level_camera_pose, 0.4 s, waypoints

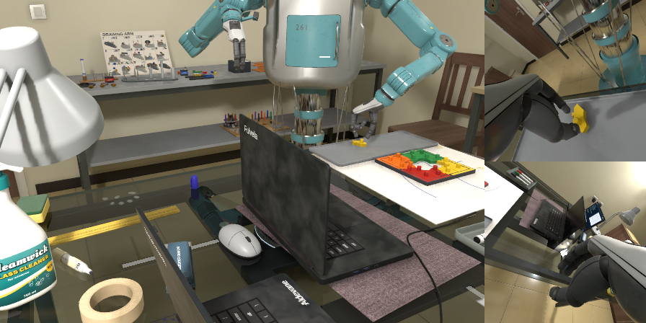R -13 179 1293, 0 100 0, 9 0 -100, 31, tips 15 24 124, 24 70 125, 6 70 125. L 414 422 1310, 0 100 0, 89 0 -46, 12, tips 15 -27 125, 15 -66 126, 7 -43 74. Base. Camera 469, 0 37 93, 100 1 0
R497545573500600500509500400031t500500500i500500500m500500500 L603605577500600500589500454012t500500500i500500500m500500500 B500500500

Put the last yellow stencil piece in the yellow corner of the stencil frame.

R497545573500600500509500400032 L604609578500600500589500454002t501494500i501508500
